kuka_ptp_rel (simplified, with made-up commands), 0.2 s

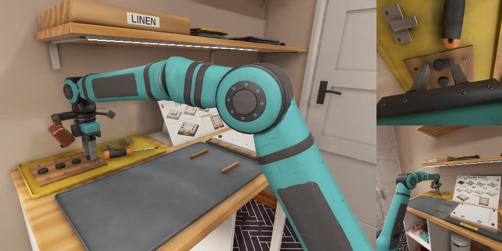R joints -47 28 71 0 82 -77, 651 631 27, 0 -1 -100, -83 -56 0, 44. Base. Camera -92 430 352, 94 -18 -30, -19 -98 1

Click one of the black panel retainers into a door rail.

PTP_REL {A1 0.12, A2 0.03, A3 0.00, A4 0.49, A5 -0.05, A6 0.31}
GRIP(4.1)
